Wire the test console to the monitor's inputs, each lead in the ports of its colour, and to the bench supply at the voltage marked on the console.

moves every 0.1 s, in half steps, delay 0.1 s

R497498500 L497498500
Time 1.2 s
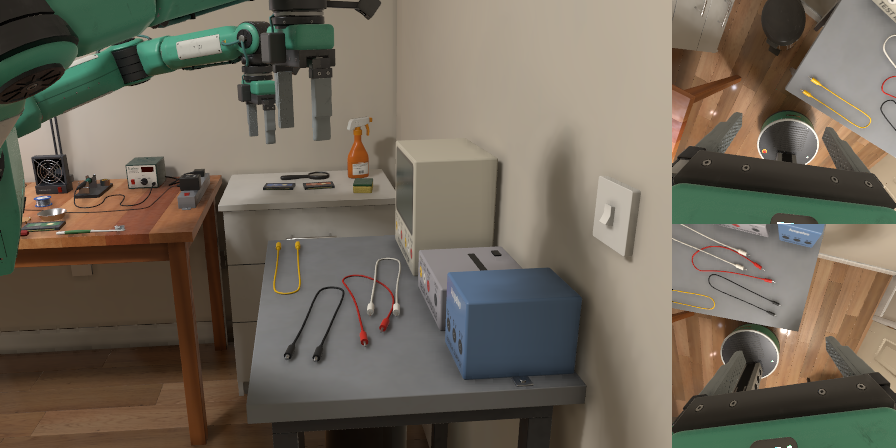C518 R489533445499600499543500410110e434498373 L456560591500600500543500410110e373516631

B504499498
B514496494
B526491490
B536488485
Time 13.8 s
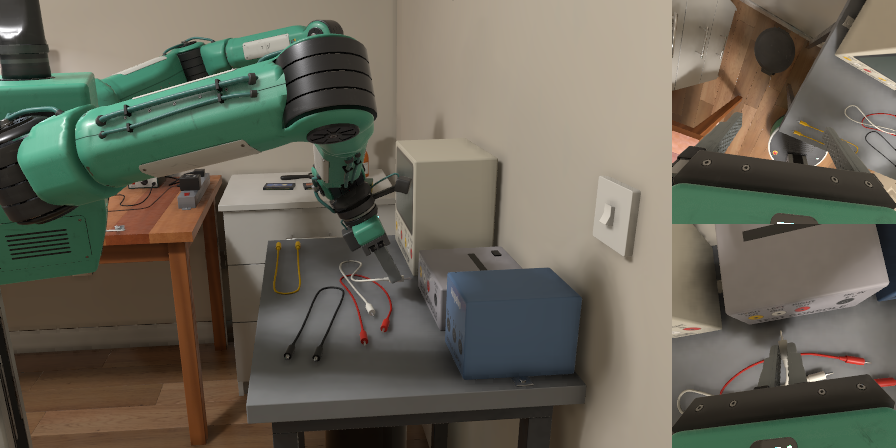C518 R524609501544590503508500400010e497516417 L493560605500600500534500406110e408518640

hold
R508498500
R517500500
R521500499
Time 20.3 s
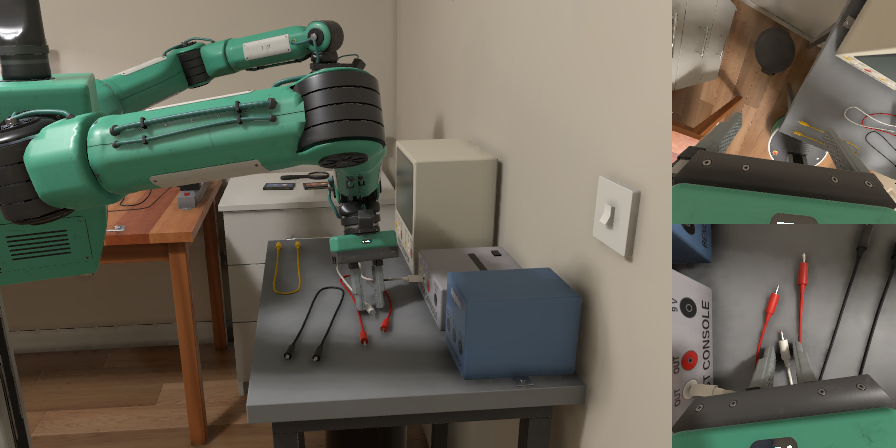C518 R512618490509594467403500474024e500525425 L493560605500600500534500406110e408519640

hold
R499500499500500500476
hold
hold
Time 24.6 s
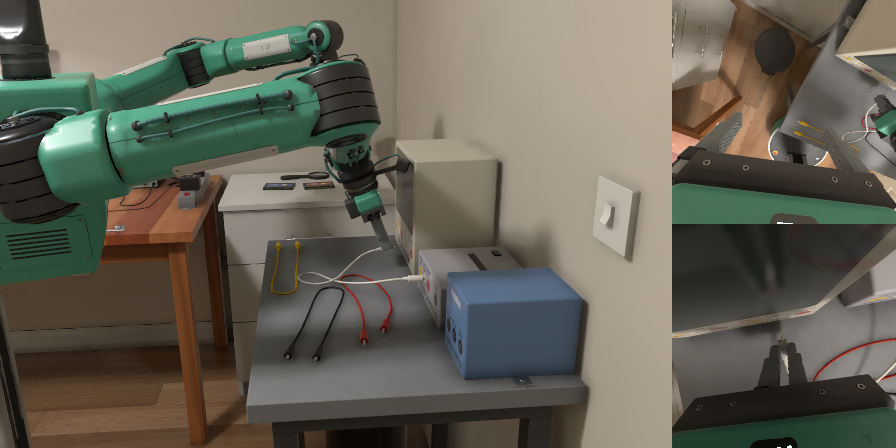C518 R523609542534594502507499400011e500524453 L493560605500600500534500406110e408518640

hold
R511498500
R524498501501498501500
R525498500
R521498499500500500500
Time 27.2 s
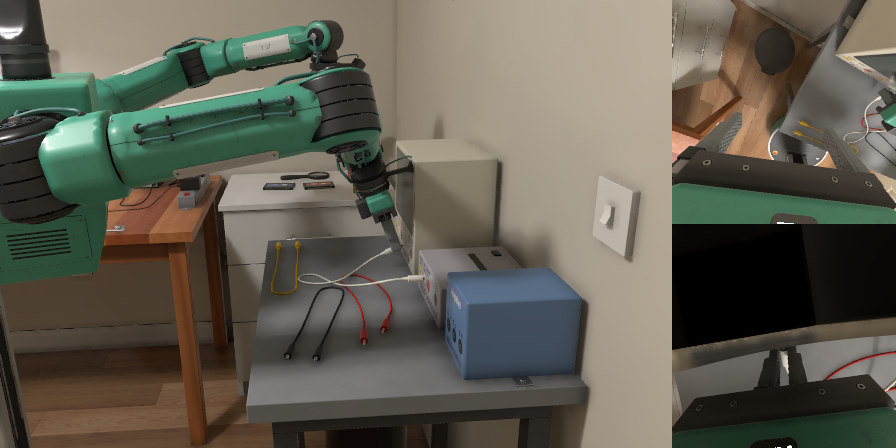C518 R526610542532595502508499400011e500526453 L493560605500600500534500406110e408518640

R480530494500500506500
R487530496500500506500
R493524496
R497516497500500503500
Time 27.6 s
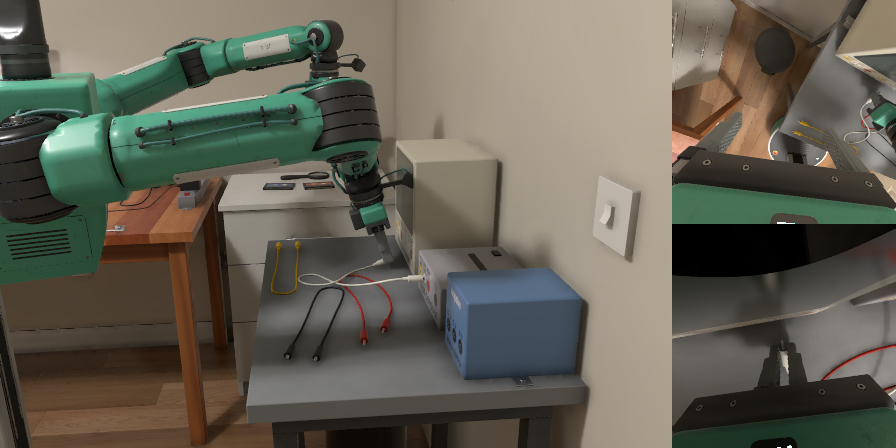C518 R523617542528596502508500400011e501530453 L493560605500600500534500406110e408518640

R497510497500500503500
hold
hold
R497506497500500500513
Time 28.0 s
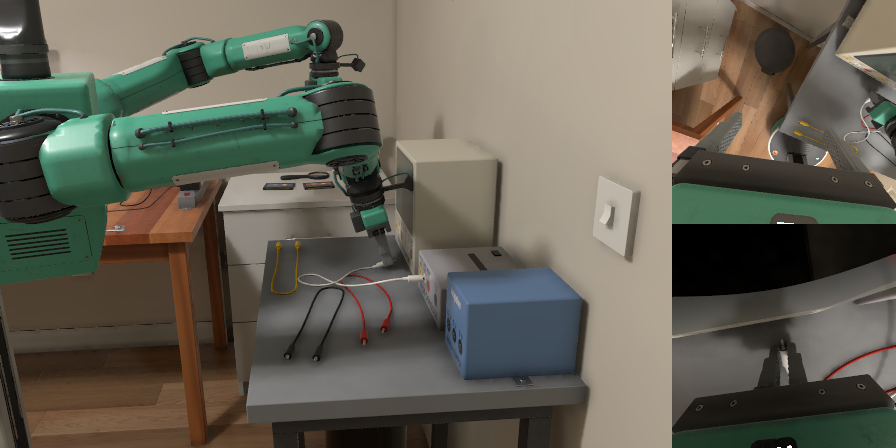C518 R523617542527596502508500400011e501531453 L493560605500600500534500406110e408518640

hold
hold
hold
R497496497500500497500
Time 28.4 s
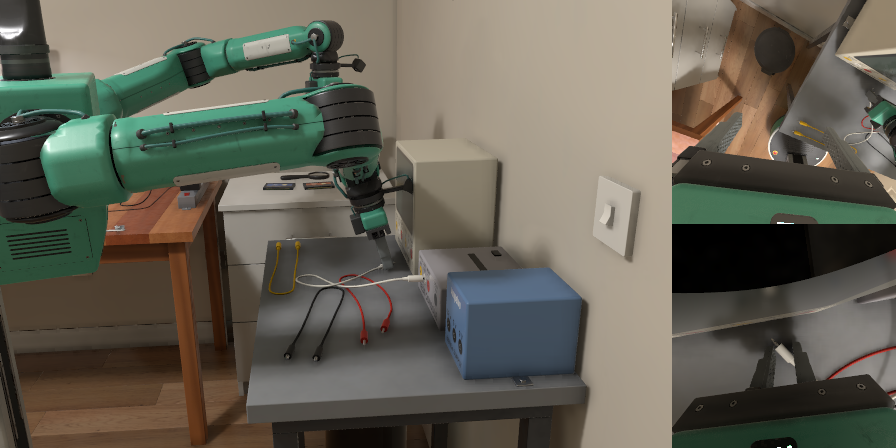C518 R523618542527596502508500400024e501531454 L493560605500600500534500406110e408518640

R494498497500500492500
R490498499501500484500e497488508
R487498499503500477500e496482513
R487498499503500475500
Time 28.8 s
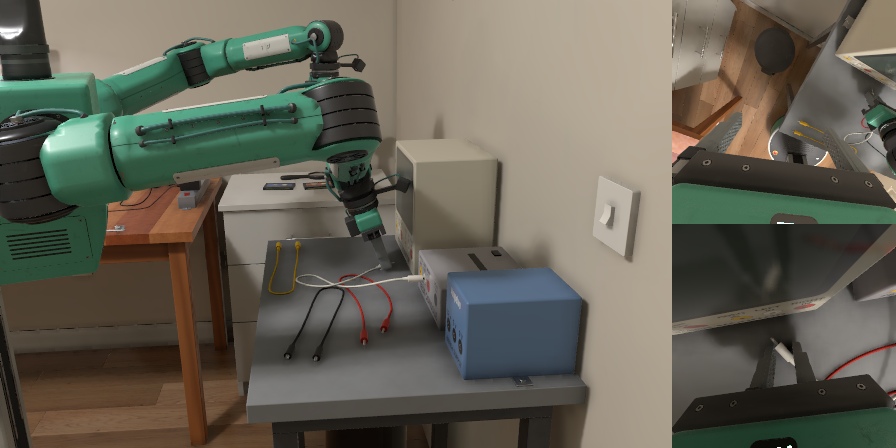C518 R522618541538593503508500400024e500528455 L493560605500600500534500406110e408519640

R487498499501500476500
R490502499500500483500
R496504499500500492500
hold
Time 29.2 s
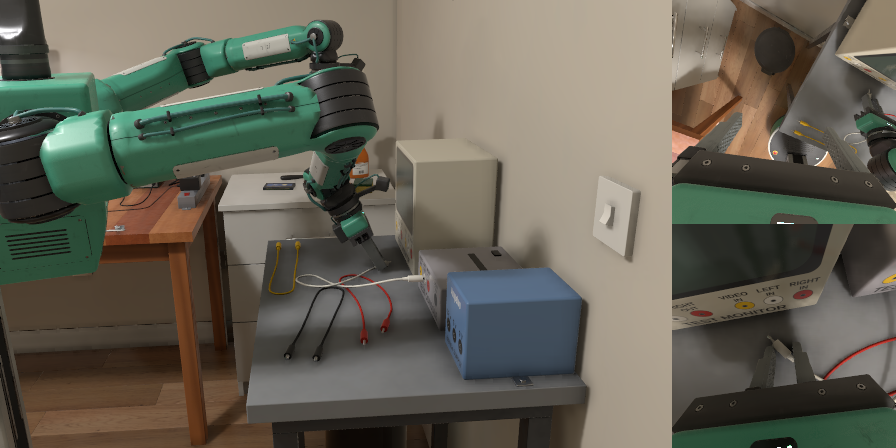C518 R520618542549587504508500400024e499527457 L493560605500600500534500406110e408518640

hold
hold
R500500497500494500500
R500500497500486500500
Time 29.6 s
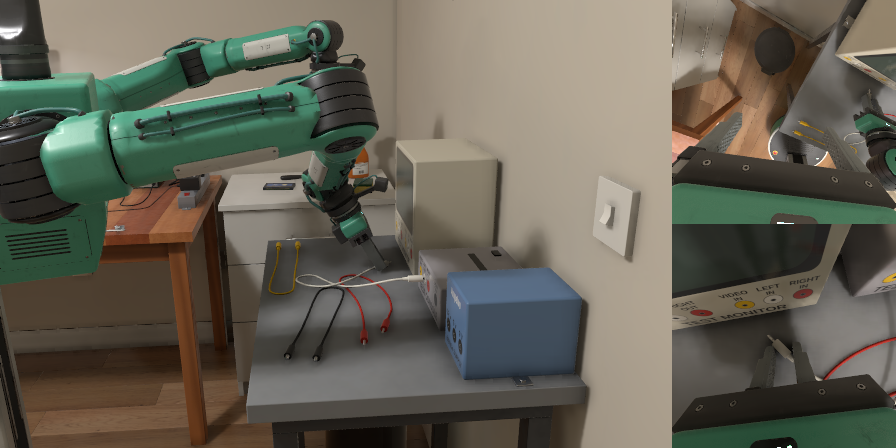C518 R520619542550587505510500400024e500527457 L493560605500600500534500406110e408519640

R501496499500478500500
R501494499500472500500
R503494500500470500500
R501496501500468500500
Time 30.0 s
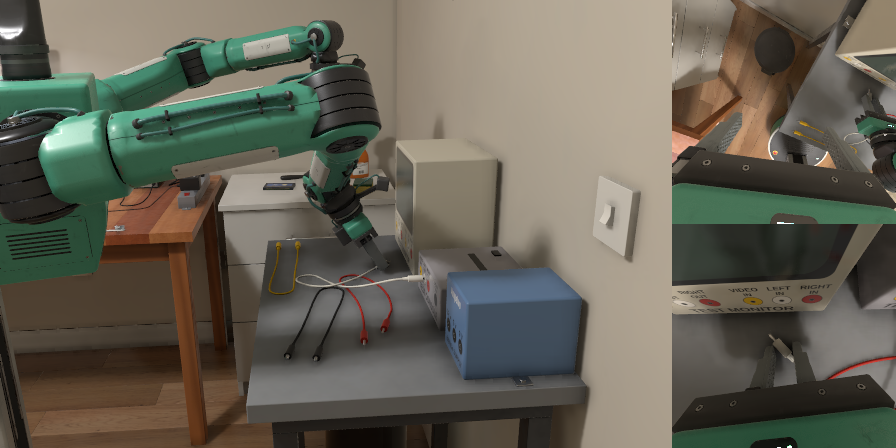C518 R520618542548587514529500404024e500526452 L493560605500600500534500406110e408519640

R500500500500468500500
R500502500500470500500
R500504500500476500500
R499502499500484500500
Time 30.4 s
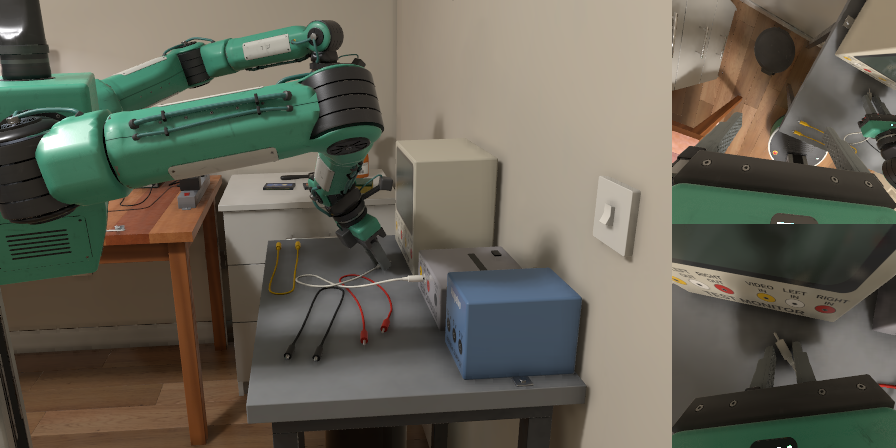C518 R521619542544587524549500413023e501525447 L493560605500600500534500406110e408518640

R499500499500492500500
hold
hold
R501502499501500501477
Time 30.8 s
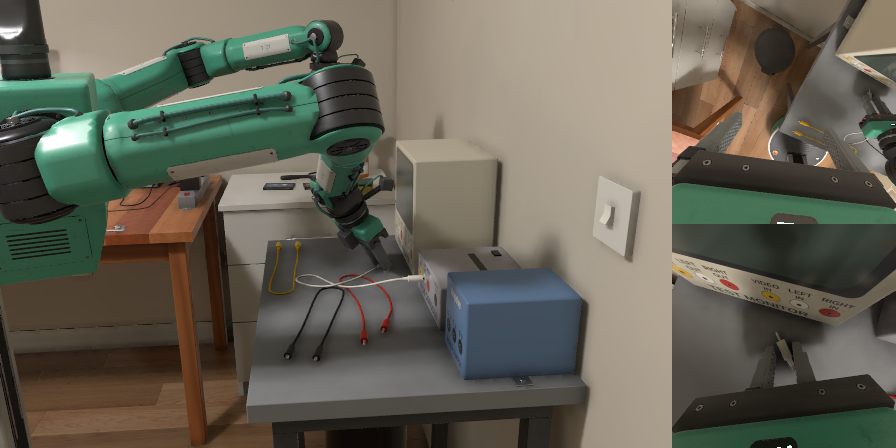C518 R521619542543587526552500415024e501525447 L493560605500600500534500406110e408518640

hold
hold
R501502499
hold
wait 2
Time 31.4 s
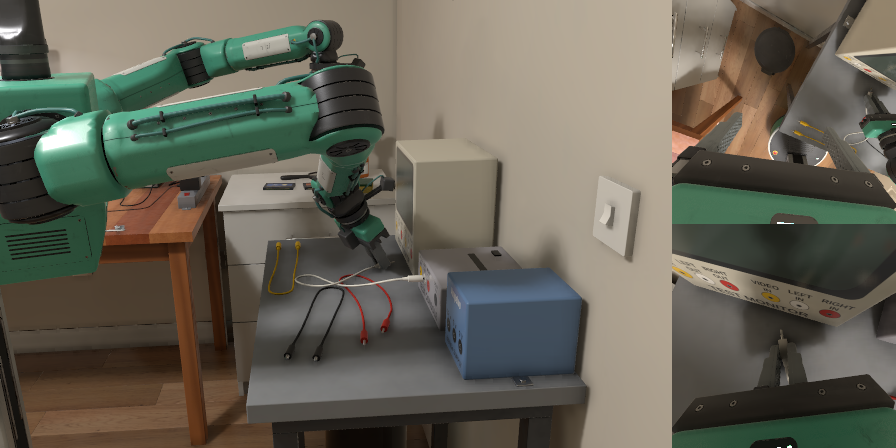C518 R521619543542587526553500415011e501526446 L493560605500600500534500406110e408519640

hold
R501496499
R501490499499502501500
R500482497497510503500
R497476497497516506500
R500478497497524508500
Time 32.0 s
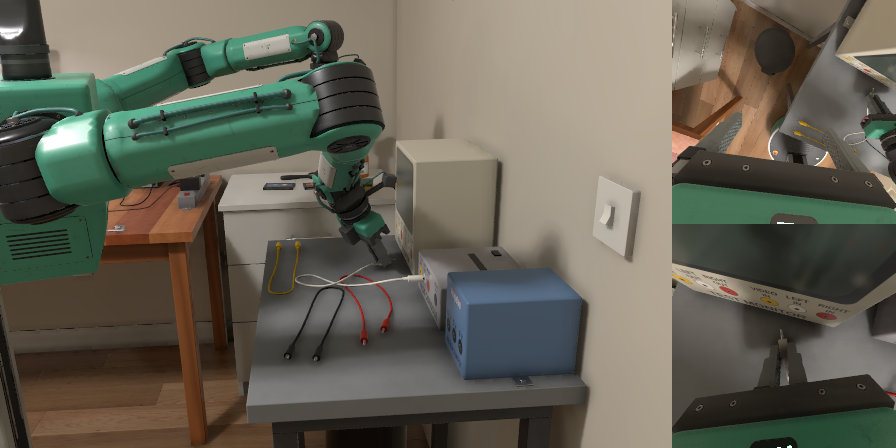C518 R521616542542588522547500412011e501524447 L493560605500600500534500406110e408518640

R503482497494530511500
R503486497494532511500
R503486497496532513500
R501486496499530513500
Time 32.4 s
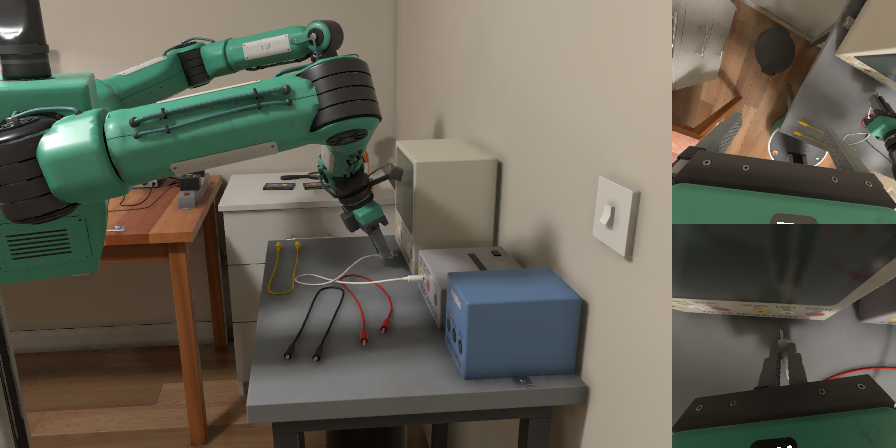C518 R522613542537592509525500403011e500523452 L493560605500600500534500406110e408518640

R501486496497528511500
R501490496499522507500
R499494499500514506500
R499496499
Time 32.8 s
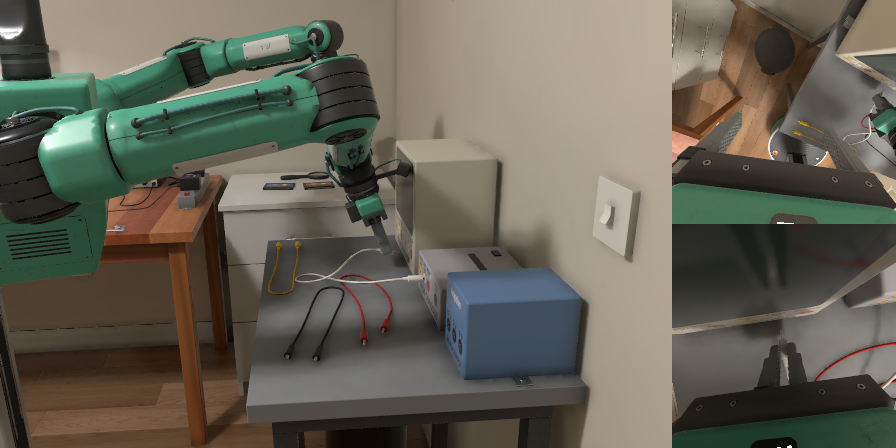C518 R523611542532595502508499400011e499523454 L493560605500600500534500406110e408518640

hold
hold
R506496497501500487500
R511494497503502477500e494482511
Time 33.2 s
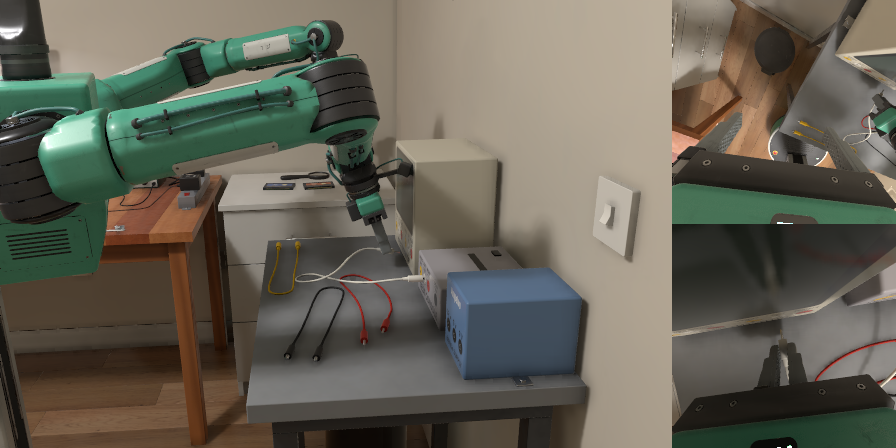C518 R523611542535594502508500400011e499523455 L493560605500600500534500406110e408518640

R510492499501502473500
R510492499500500475500
R506494497501500484500
hold
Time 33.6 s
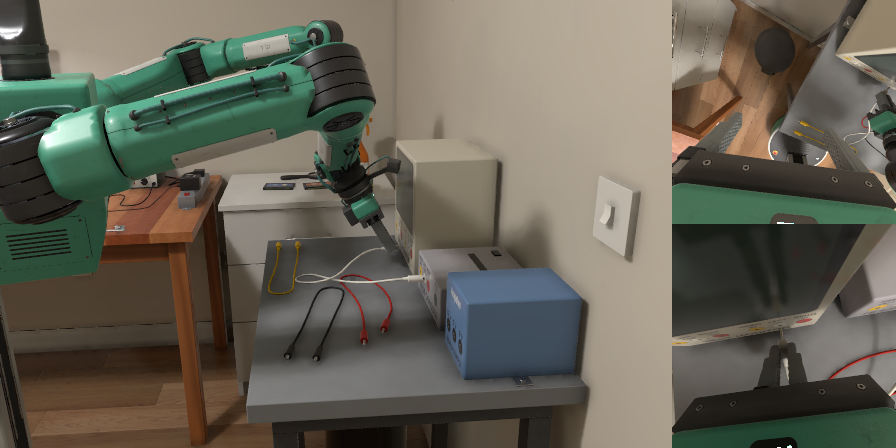C518 R526609542550587503507500400011e498519457 L493560605500600500534500406110e408519640

hold
hold
R501500499
R507500499
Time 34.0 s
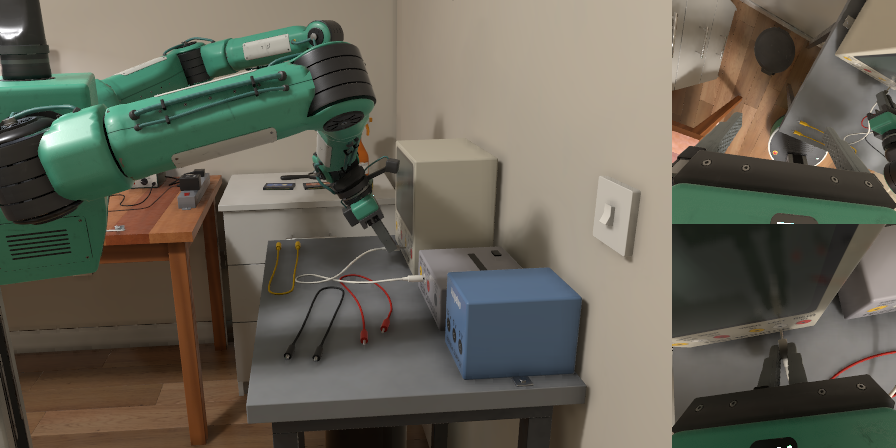C518 R526610542550586503507500400011e498519457 L493560605500600500534500406110e408519640

R513500499499498501500
R518498499
R521496499
R524496499
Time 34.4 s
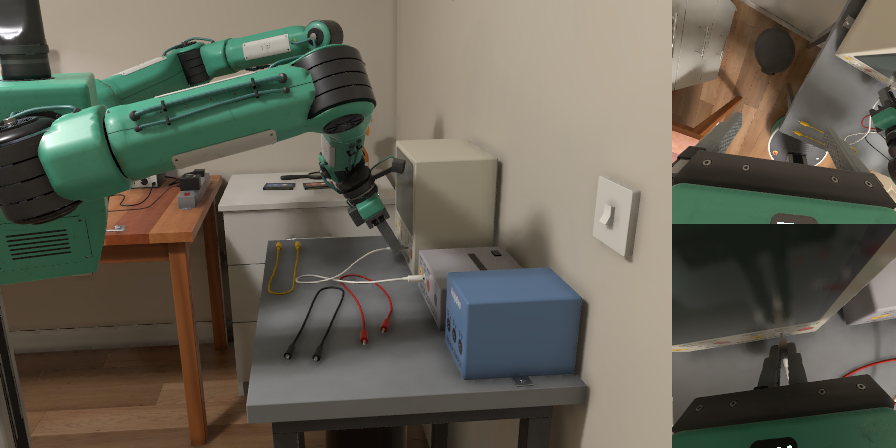C518 R529610542549587503508499400011e498520457 L493560605500600500534500406110e408519640

R527494499
R533494499
R527494499
R524494499
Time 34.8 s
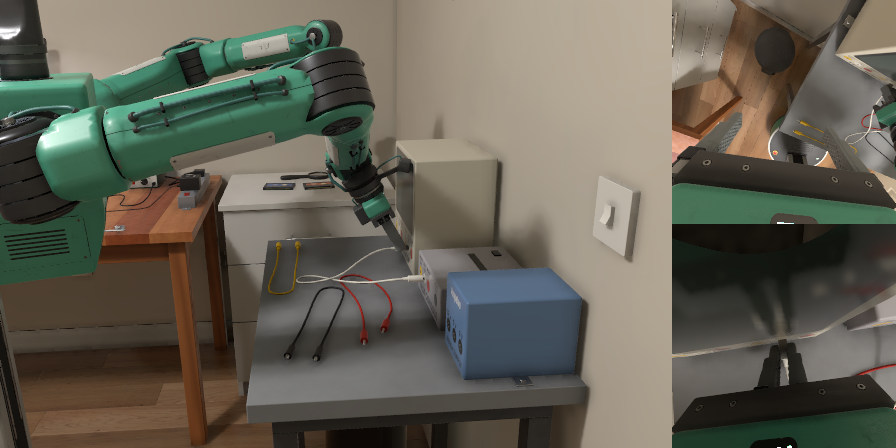C518 R530610542547588503508499400011e498521457 L492560605500600500534500406110e408519640

R513496499
R504498499
R500498497
R497498497
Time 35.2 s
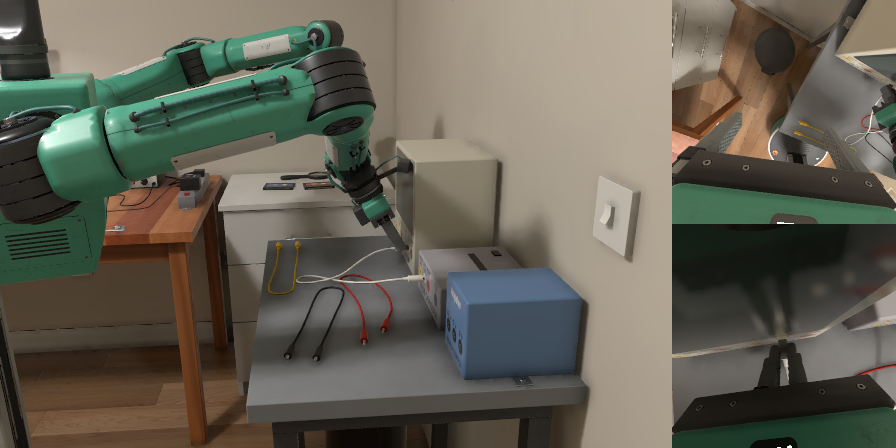C518 R530610542549587503508499400011e498520457 L493560605499600500534500406110e408519640

hold
hold
hold
hold
hold
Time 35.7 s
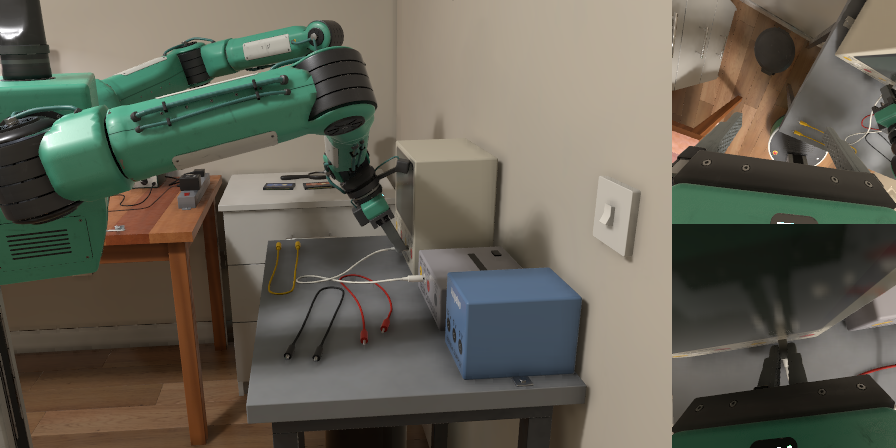C518 R530610542549587503508499400011e498520457 L493560605500600500534500406110e408519640

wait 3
R497498497501502499513
hold
R499496499500500500500
hold
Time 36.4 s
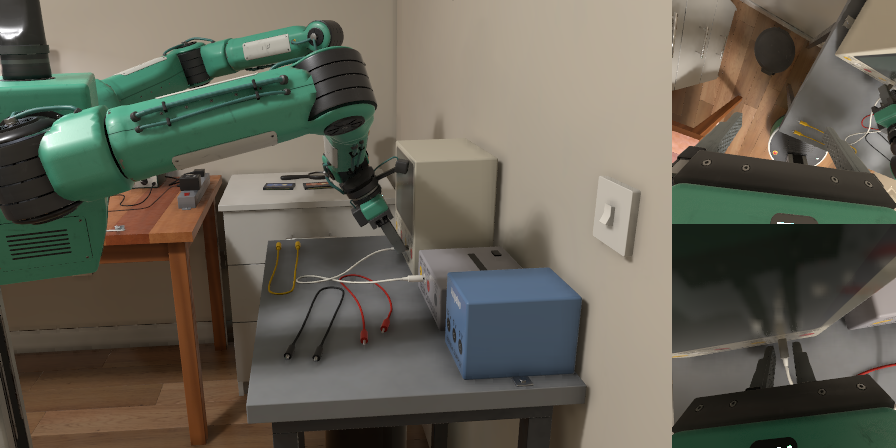C518 R530610542550587503507500400024e498520457 L493560605500600500534500406110e408519640

R496494499
R490486496
R482474493
R470466487
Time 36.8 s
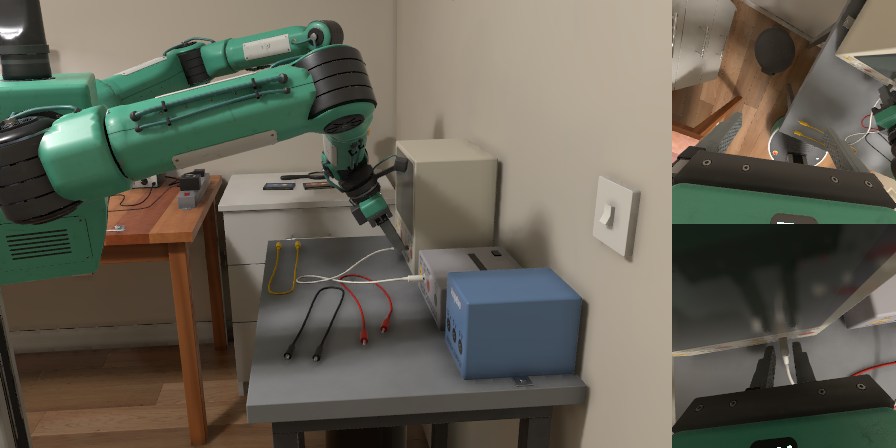C518 R529608542550587503507499400024e498518456 L493560605500600500534500406110e408519640

R466468472
R472472452
R483482429
R497490412
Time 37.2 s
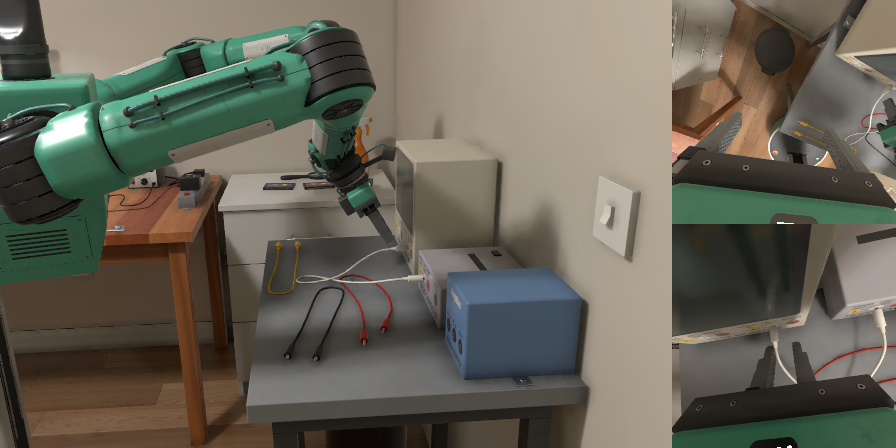C518 R523601535550587503508500400024e498512446 L493560605500600500534500406110e408519640

R506496404499500501500e498488419
R510496402e494488415
R510498408e493496417
R513502417e491502426
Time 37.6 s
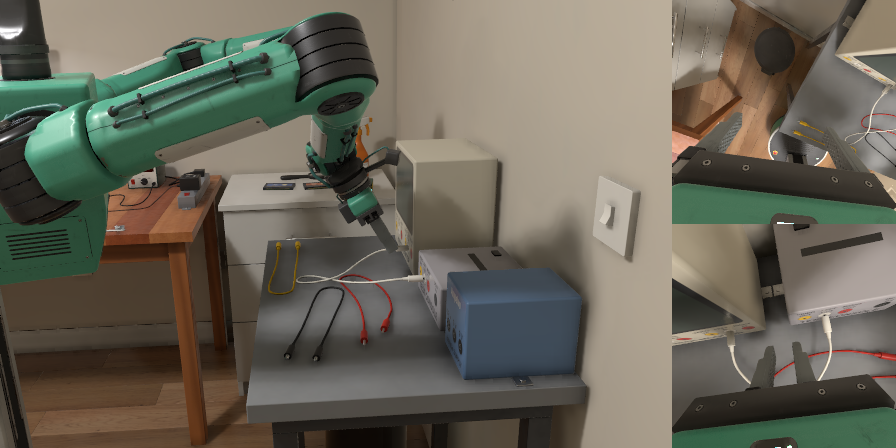C518 R524601514549587503508499400024e497510427 L493560605500600500534500406110e408518640

R517510435
R521516456
R523522477
R521526493
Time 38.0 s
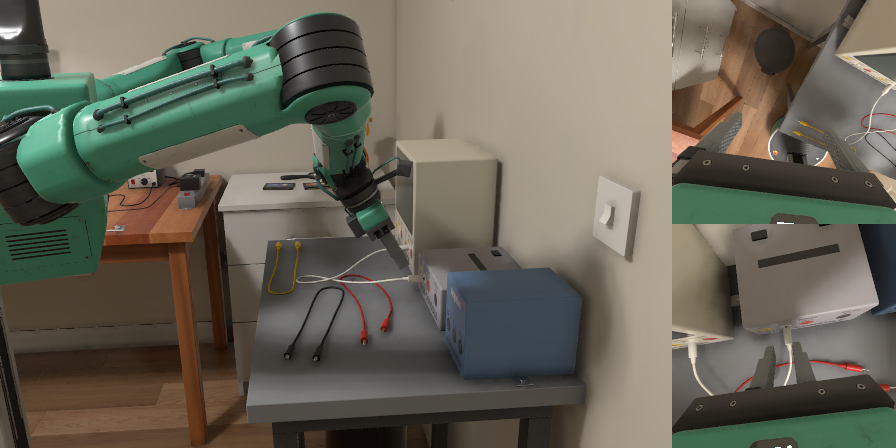C518 R528603502549587503508499400024e496512418 L493560605500600500534500406110e408519640

R516524499
R508520500
R504514499501500499500
R501508499
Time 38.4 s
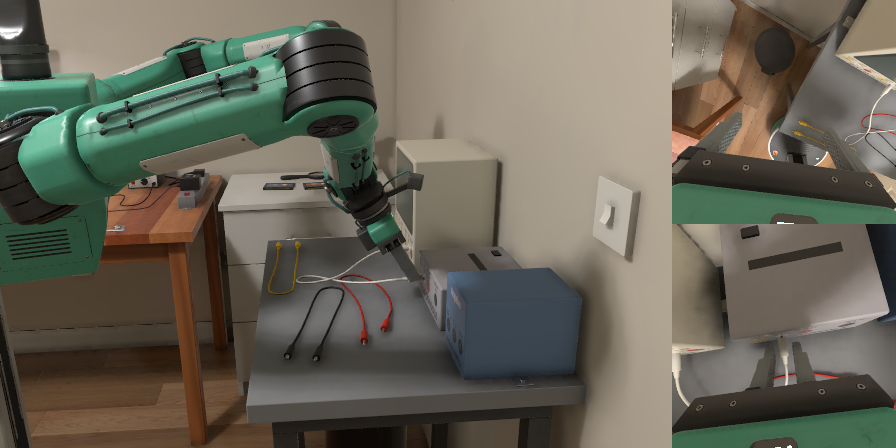C518 R532609502549587503508499400024e497515419 L493560605500600500534500406110e408519640

R500502500
R499500501
hold
hold
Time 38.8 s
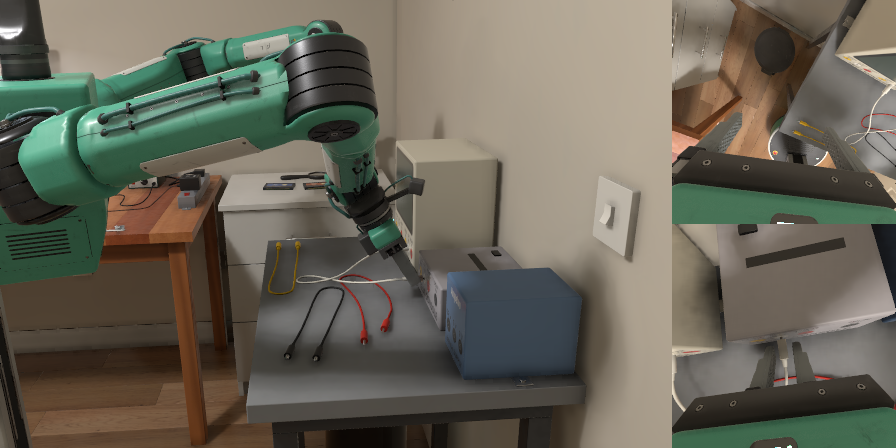C518 R532610502549587503508500400024e497516419 L493560605500600500534500406110e408519640

hold
hold
hold
R500498500
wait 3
R497498500500500500476
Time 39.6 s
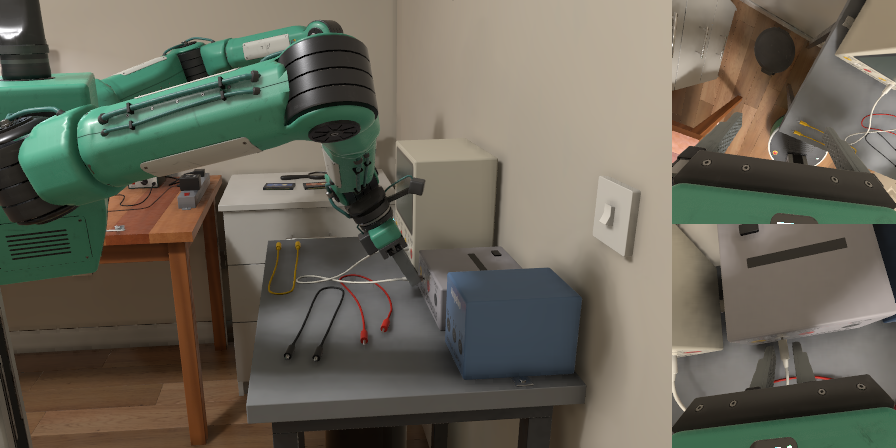C518 R532610502549587503508500400024e497516419 L493560605500600500534500406110e408519640

hold
R499498499
hold
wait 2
R507496499
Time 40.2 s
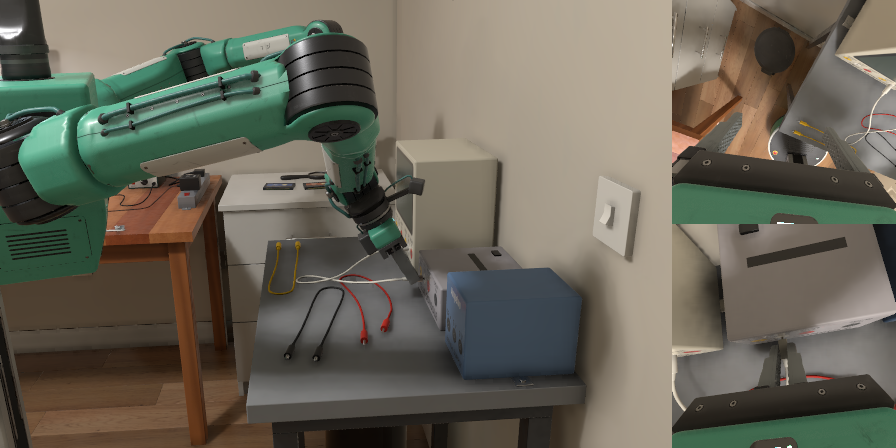C518 R532610502549587503507500400010e497516419 L493560605500600500534500406110e408519640

R516494499
R525494500
R530492501
R525492500
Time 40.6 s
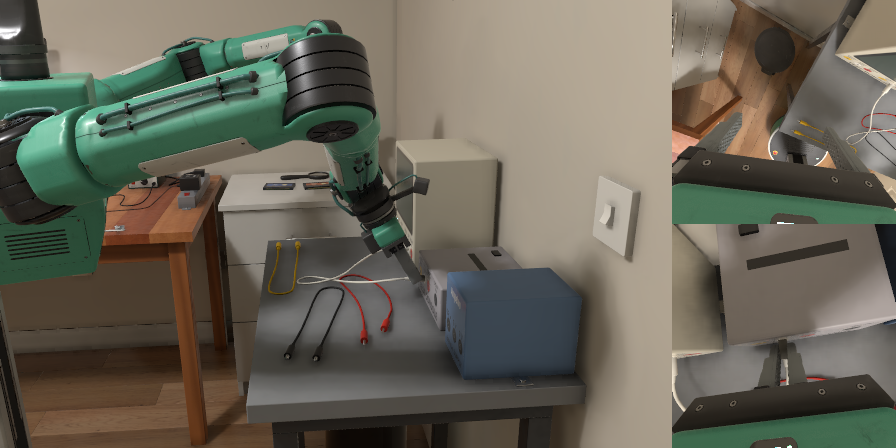C518 R533610502547588503508499400010e497516419 L492560605500600500534500406110e408519640

R523494500
R513496499501502493500
R501498499
R496498499
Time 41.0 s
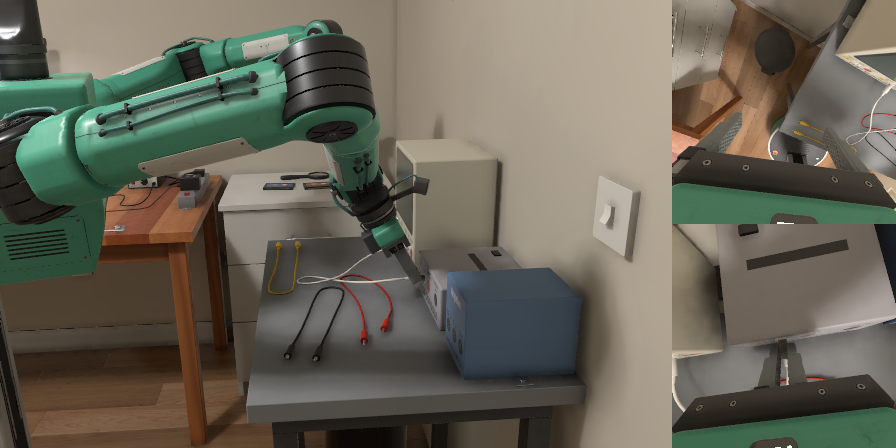C518 R533610502548587503507499400010e498516419 L493560605500600500534500406110e408519640

R493498499
R496498499
hold
hold
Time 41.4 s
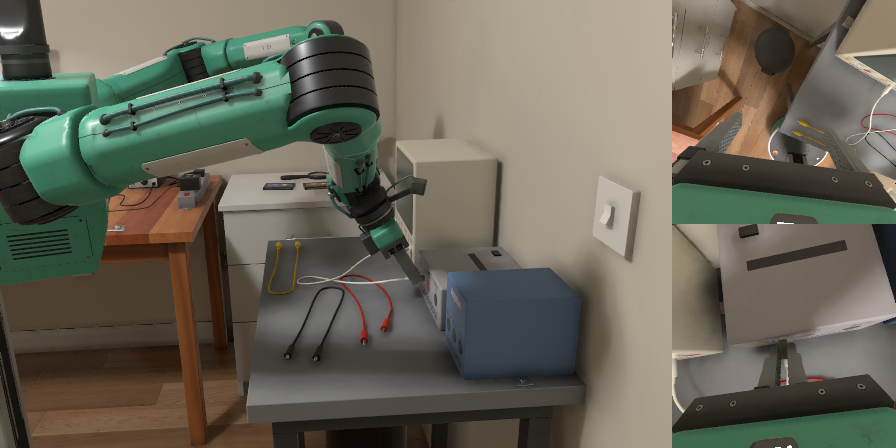C518 R533610502550587503507500400010e498516419 L493560605500600500534500406110e408518640

hold
R496498499500500500514
hold
hold
hold
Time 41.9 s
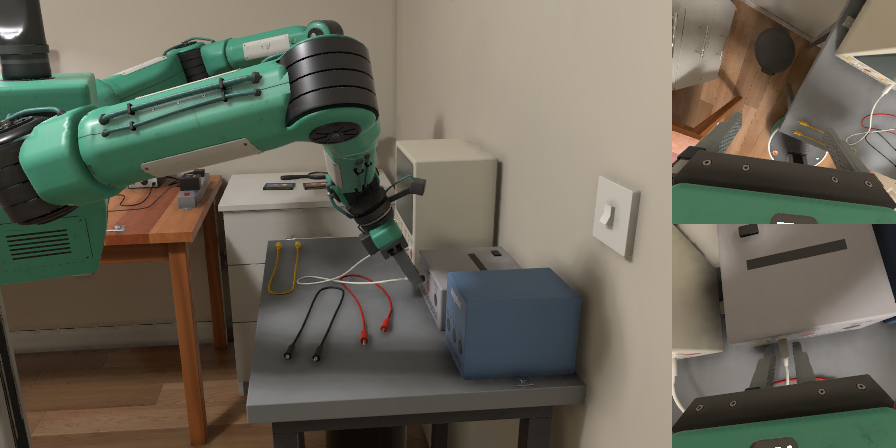C518 R533610502550587503507500400024e497516419 L493560605500600500534500406110e408518640

R499496499
R496490499
R493482499500504500500
R487476496500510500500
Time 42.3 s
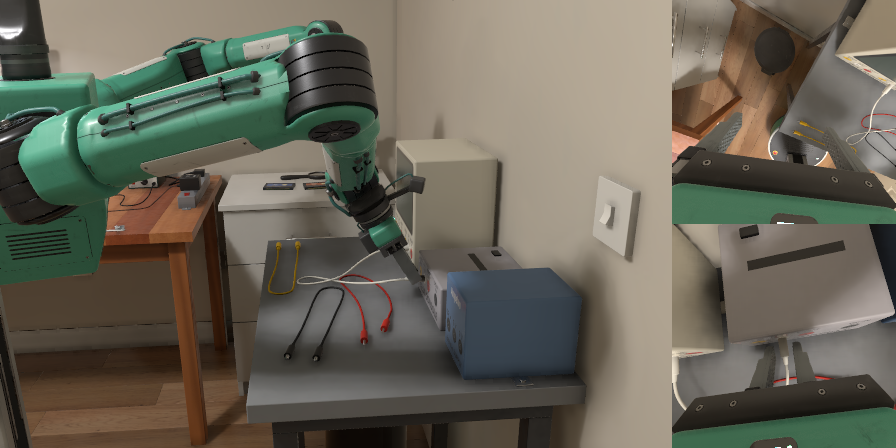C518 R532608502550587502506499400024e497515419 L493560605500600500534500406110e408519640

R482474496500518500500e497480511
R479478496500526500500
R479482496500532500500
R479486493500536500500
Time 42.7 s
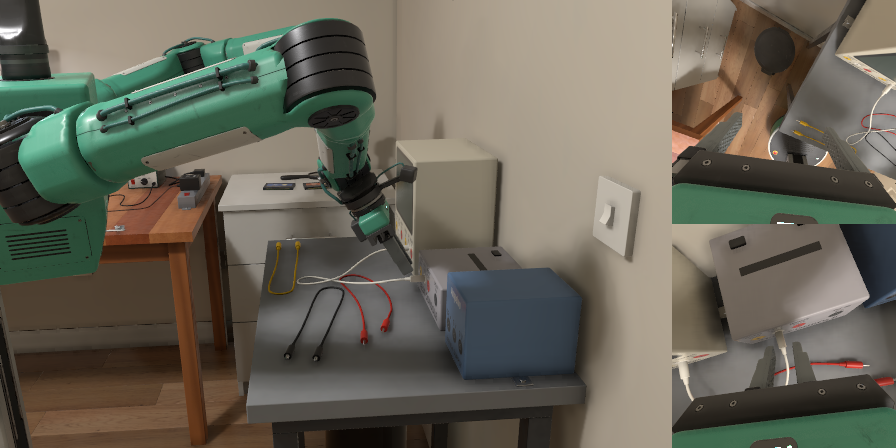C518 R528603501549587493487499401024e497512422 L493560605500600500534500406110e408519640

R479488493500538500500
R479490490500538500500
R482492487500536500500
R484494482500536500500
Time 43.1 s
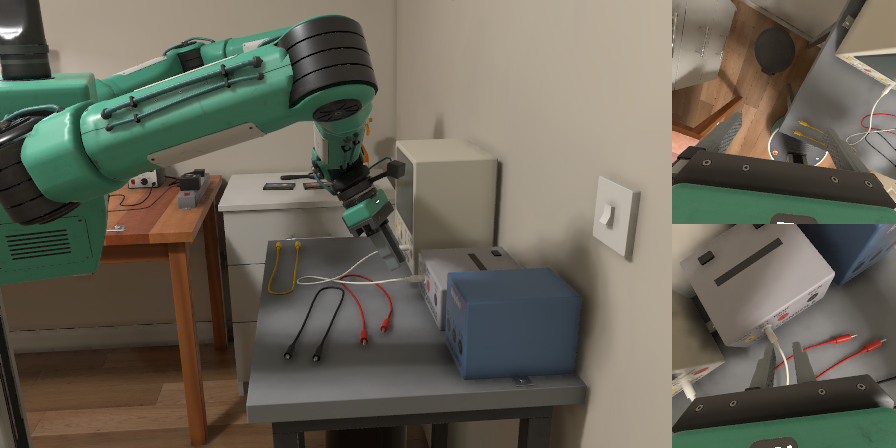C518 R524601499545587479460499408024e497511427 L493560605500600500534500406110e408519640

R487498479500538500500
R490500476500538500500
R491500475500536500500e501502507
R490500473501536499500e500498506
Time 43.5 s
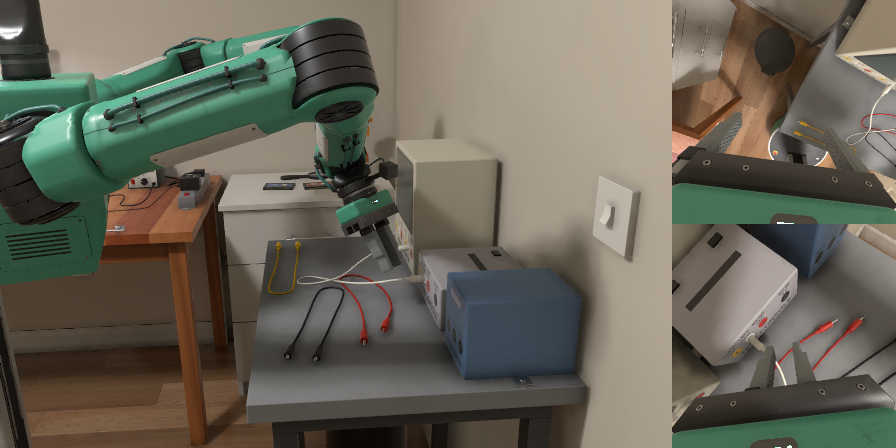C518 R522601494538587467435499424024e498512428 L493560605500600500534500406110e408519640

R490500473500538500500e501504501
R491500475500538500500
R491500475500536500500
R490500473500536500500
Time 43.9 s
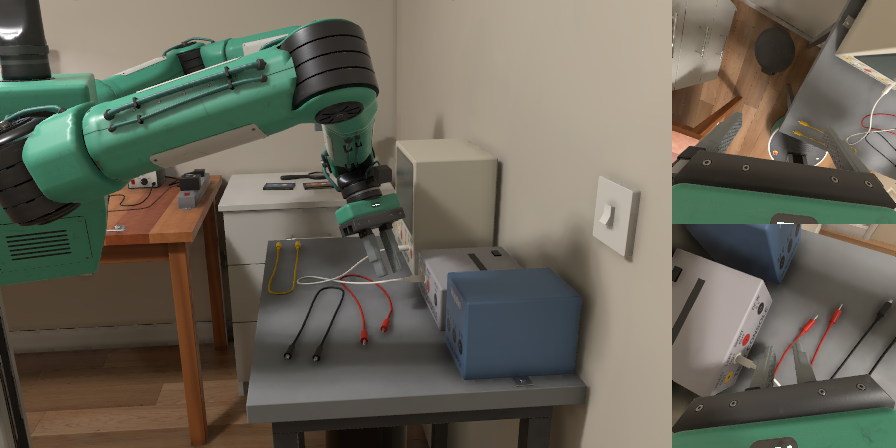C518 R520602488527586458416500445024e498513428 L493560605500600500534500406110e408519640

R490500473500538500500
R490502476500538500500
R491506477500536500500
R491508477500536500500
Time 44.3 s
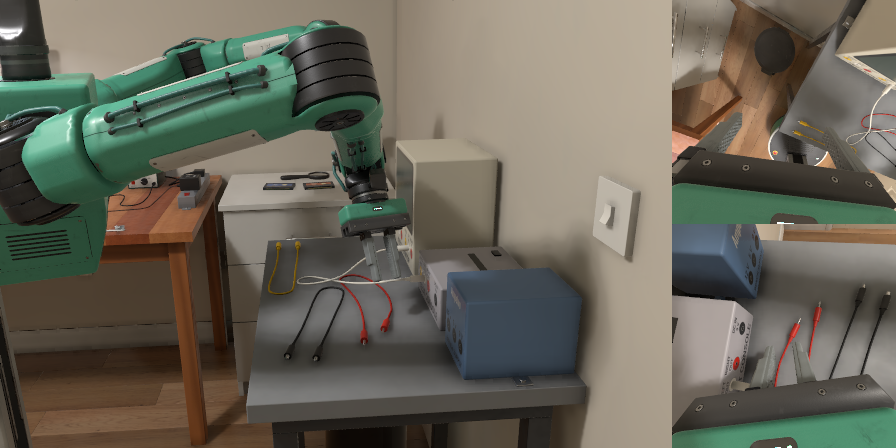C518 R519603483514586452404500471024e498515426 L493560605500600500534500406110e408519640

R490508479501536501500
R491510480500536500500
R493512482500536500500e503510500
R493512484500534500500
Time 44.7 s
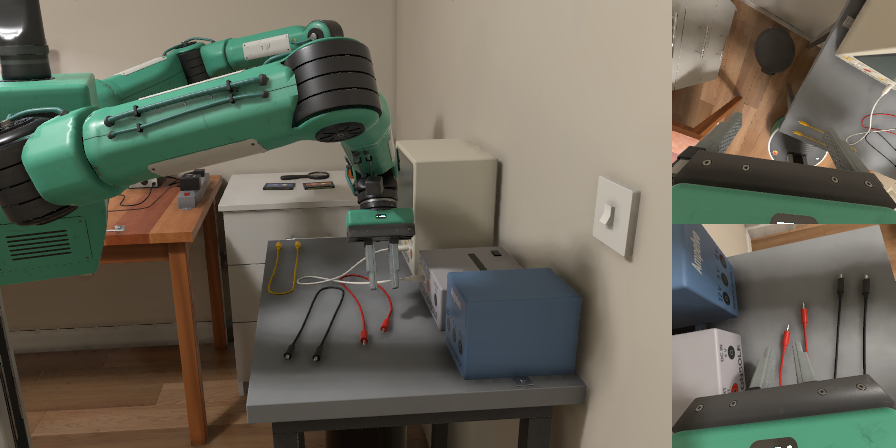C518 R517605479500586450400499499024e499517424 L493560605500600500534500406110e408519640

R493508487500528500500
R493504490500520500500
R496502493500512500500
hold
